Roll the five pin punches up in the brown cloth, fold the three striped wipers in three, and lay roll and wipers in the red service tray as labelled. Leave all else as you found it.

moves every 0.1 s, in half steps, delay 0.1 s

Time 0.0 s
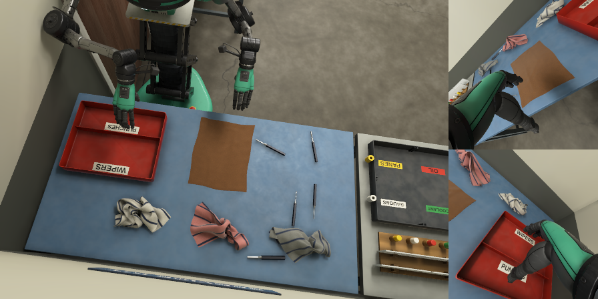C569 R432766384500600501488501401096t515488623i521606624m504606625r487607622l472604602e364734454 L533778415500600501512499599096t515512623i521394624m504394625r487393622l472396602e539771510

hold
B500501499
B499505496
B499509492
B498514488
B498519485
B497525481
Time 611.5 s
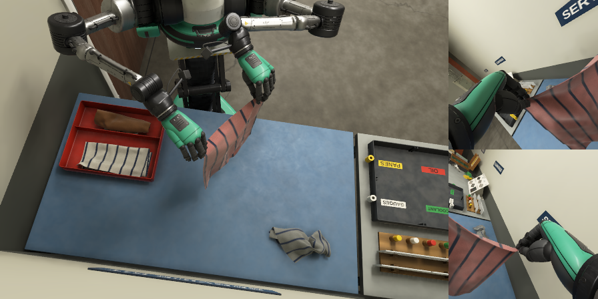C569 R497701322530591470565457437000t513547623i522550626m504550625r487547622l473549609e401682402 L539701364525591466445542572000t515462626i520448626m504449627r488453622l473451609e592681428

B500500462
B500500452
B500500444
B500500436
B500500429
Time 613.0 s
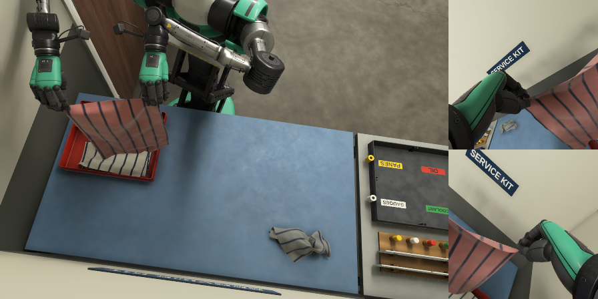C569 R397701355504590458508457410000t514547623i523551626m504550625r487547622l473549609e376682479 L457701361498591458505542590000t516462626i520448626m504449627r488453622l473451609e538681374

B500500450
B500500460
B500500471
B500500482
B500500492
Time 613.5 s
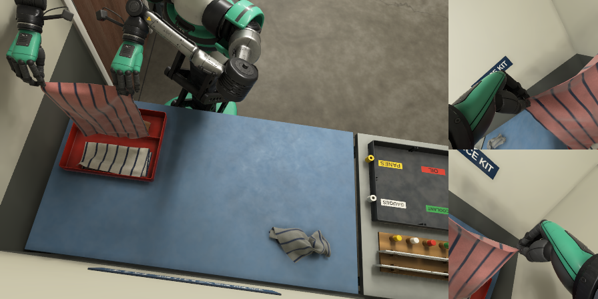C569 R379701373497590457493457410000t514547623i523551626m504550625r487547622l473549609e379682499 L438701368491591459520542588000t516462626i520448626m504449627r488453622l473451609e521681368

hold
hold
hold
hold
hold
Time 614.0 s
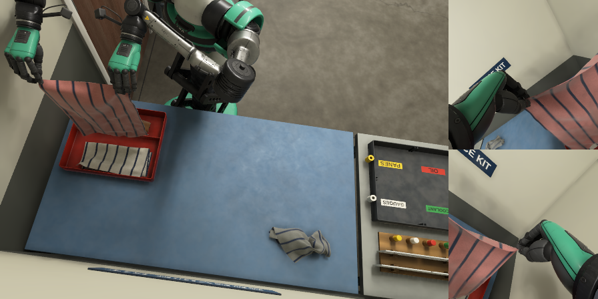C569 R377701375496590458491457410000t514547623i523551626m504550625r487547622l473549609e379682500 L437701369490591459521542588000t516462626i520448626m504449627r488453622l473451609e519681368

hold
hold
hold
hold
hold
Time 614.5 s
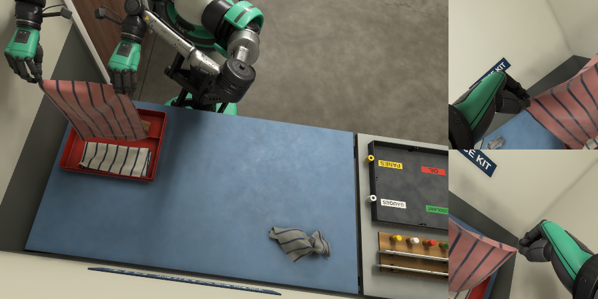C569 R377701375496590458491457410000t514547623i523551626m504550625r487547622l473549609e379682500 L437701369490591459521542588000t516462626i520448626m504449627r488453622l473451609e519681368

hold
hold
hold
hold
hold
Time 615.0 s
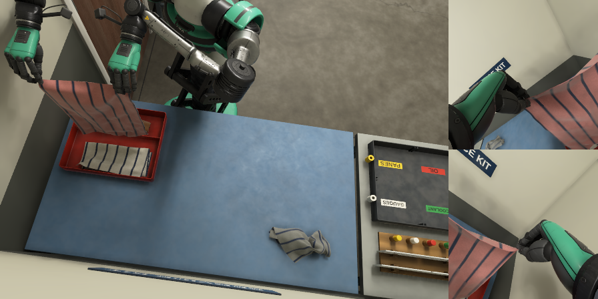C569 R377701375496590458491457410000t514547623i523551626m504550625r487547622l473549609e379682500 L437701369490591459521542588000t516462626i520448626m504449627r488453622l473451609e519681368

hold
hold
hold
hold
hold
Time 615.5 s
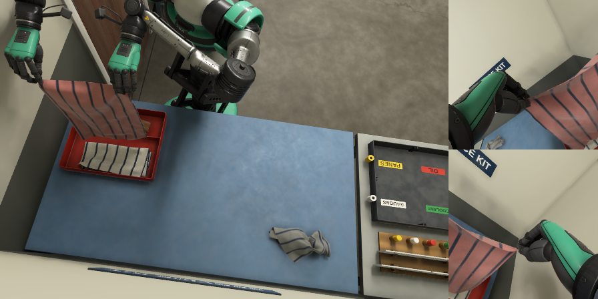C569 R377701375496590458491457410000t514547623i523551626m504550625r487547622l473549609e379682500 L437701369490591459521542588000t516462626i520448626m504449627r488453622l473451609e519681368

hold
hold
hold
hold
hold
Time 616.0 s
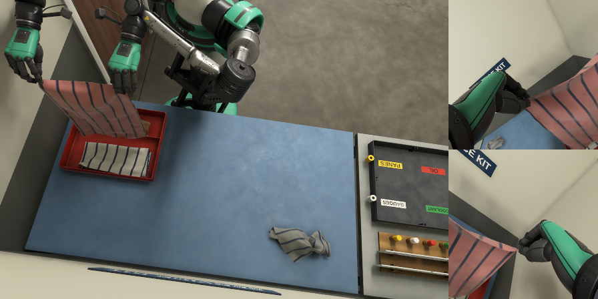C569 R377701375496590458491457410000t514547623i523551626m504550625r487547622l473549609e379682500 L437701369490591459521542588000t516462626i520448626m504449627r488453622l473451609e519681368

hold
hold
hold
hold
hold
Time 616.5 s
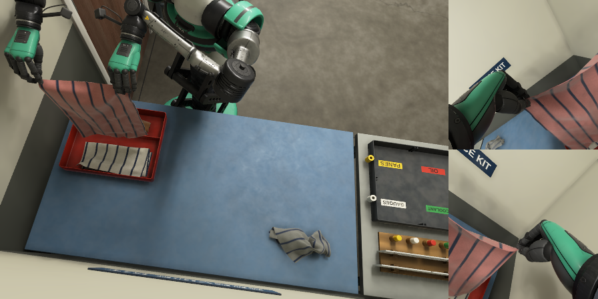C569 R377701375496590458491457410000t514547623i523551626m504550625r487547622l473549609e379682500 L437701369490591459521542588000t516462626i520448626m504449627r488453622l473451609e519681368

hold
hold
hold
hold
hold
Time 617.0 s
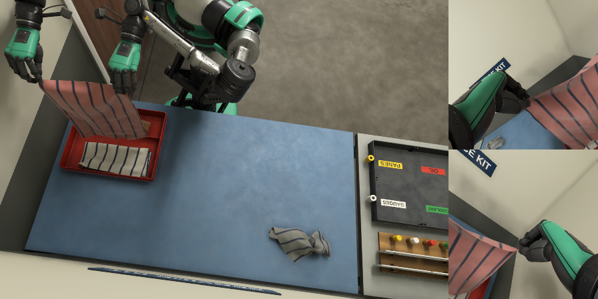C569 R377701375496590458491457410000t514547623i523551626m504550625r487547622l473549609e379682500 L437701369490591459521542588000t516462626i520448626m504449627r488453622l473451609e519681368

hold
hold
hold
hold
hold
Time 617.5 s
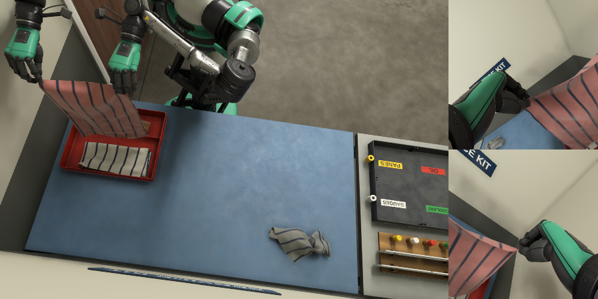C569 R377701375496590458491457410000t514547623i523551626m504550625r487547622l473549609e379682500 L437701369490591459521542588000t516462626i520448626m504449627r488453622l473451609e519681368

hold
R501500504 L501500503
R500500511 L502500507e502488505
R502500520 L502500513e504482508
R503500529 L500500517e501480509
R505502534500502500500 L502502520500502500500e499484508
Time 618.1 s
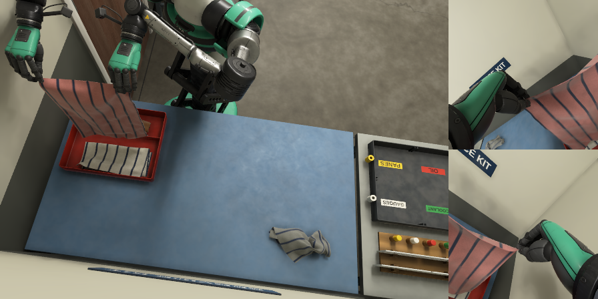C569 R377701376496590458491457410000t514547623i523551626m504550625r487547622l473549609e379682502 L437701370490591459521542588000t516462626i520448626m504449627r488453622l473451609e520679368

R503502533 L502504520e501482509
R505504529 L503506520e499486508
R503506527 L502508518e499486508
R503506527 L502508518501502498500e499486508
R503506527503502499500 L502510518e499486508
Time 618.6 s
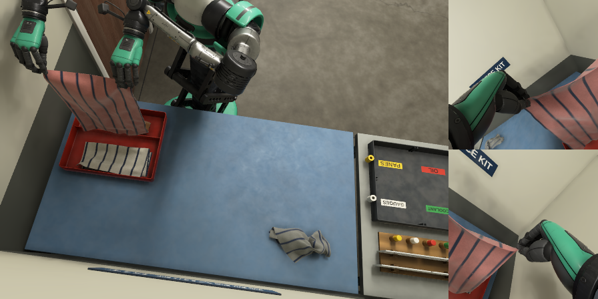C569 R378702385495590457491457410000t514547623i523551626m504550625r487547622l473549609e378685511 L437703375489591459522542588000t516462626i520448626m504449627r488453622l473451609e519675371

R503508527 L503510520e497486508
R503510527 L503512520e497484509
R503514527 L503514522e498480512
R503520527 L503520522e498476516
R502522524 L502522520e497480514
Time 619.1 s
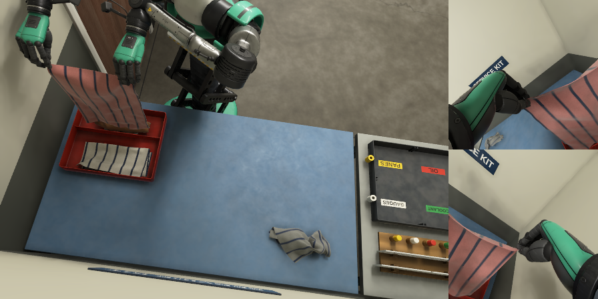C569 R379705392495591458490458410000t514547623i523551626m504550625r487547622l473549609e378687518 L438706381490591459523542588000t516462626i520448626m504449627r488453622l473451609e519670374

R502524518 L501522515e497486509
R502526507 L500522506e498492506
R499524496 L501524498e501494504
R498524487502500501500 L500524489502500501500e509490505
R498524480 L498524482e512486508
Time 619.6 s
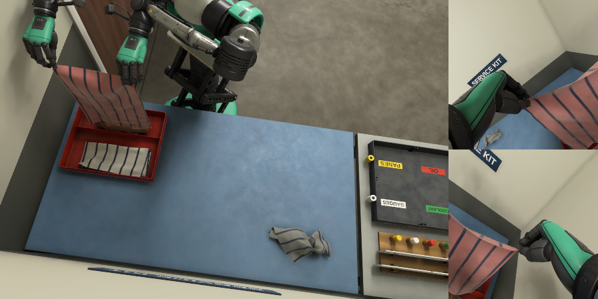C569 R379711395495591458490458410000t514547623i523551626m504550625r487547622l473549609e378690520 L438712383490591459523542588000t516462626i520448626m504449627r488453622l473451609e518668376

R498522476502500501500 L498522480503500499500e511488506
R498520476 L498520482e508494503
R496518475502500501500 L498518482e508496501
R498520476 L498518480502500501500e508498501
R496514475 L497514478e510500497
